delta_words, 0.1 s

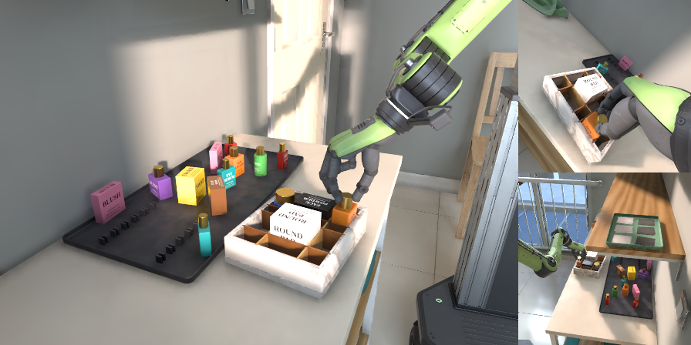R 148 307 584, -4 100 1, -99 -4 10, 14, tips 15 31 125, 24 61 126, 6 60 125, -10 43 56. Base. Camera 1189, -1 41 91, 100 1 0

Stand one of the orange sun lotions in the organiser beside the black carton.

R down 9 tipaway 0 close 14t501511497i499492497m500496498r500500500 B500500500
